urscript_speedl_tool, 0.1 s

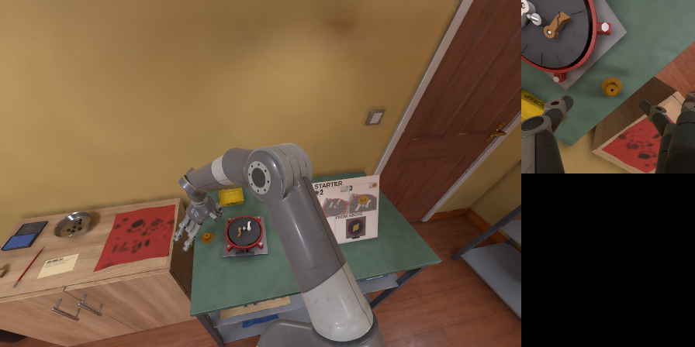R -238 751 505, -6 100 6, -64 1 -77, 115, tips 0 -74 176, 30 125 157, 0 65 178, -30 125 157. Base. Camera 851, 0 66 75, 100 0 0

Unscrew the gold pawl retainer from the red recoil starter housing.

speedl(in_tool([0.030, -0.027, -0.051, 0.02, -0.30, 0.25]), a=5)
rq_move(91)
set_thumb([0.000, 0.027, 0.000])
set_index([0.000, 0.000, 0.000])
set_middle([0.000, -0.041, 0.000])
set_ring([0.000, 0.000, 0.000])
set_base([0.000, 0.000, 0.00])
